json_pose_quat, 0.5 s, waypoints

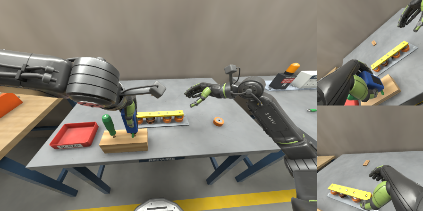R 498 -182 158, 1 75 -67, 100 -1 0, 73, tips 15 3 125, 21 91 126, 4 91 125, -12 92 122, -28 93 108. L 369 69 182, 0 1 -100, -100 0 0, 40, tips 16 -18 125, 21 -73 126, 4 -73 126, -12 -72 122, -28 -76 109. Base. Head -4 41. Camera 106 -7 462, 76 -5 -65, -7 -100 0
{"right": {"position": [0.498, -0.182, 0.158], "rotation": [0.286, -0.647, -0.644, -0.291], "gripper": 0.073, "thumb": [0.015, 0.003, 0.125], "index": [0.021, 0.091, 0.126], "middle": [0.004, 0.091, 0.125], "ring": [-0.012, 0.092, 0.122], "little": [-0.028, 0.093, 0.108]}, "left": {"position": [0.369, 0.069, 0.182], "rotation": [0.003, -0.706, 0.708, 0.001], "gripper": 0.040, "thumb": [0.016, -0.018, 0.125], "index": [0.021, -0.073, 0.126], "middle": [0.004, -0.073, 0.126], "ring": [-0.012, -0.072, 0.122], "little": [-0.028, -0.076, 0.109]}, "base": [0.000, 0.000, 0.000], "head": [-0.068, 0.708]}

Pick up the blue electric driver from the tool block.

{"right": {"position": [0.498, -0.182, 0.157], "rotation": [0.285, -0.647, -0.644, -0.291], "thumb": [0.015, 0.003, 0.124], "index": [0.021, 0.090, 0.126], "middle": [0.004, 0.090, 0.125], "ring": [-0.012, 0.091, 0.122]}, "left": {"gripper": 0.022, "thumb": [0.018, -0.054, 0.114], "index": [0.020, -0.055, 0.121], "middle": [0.004, -0.064, 0.123], "ring": [-0.012, -0.067, 0.121], "little": [-0.028, -0.070, 0.109]}}
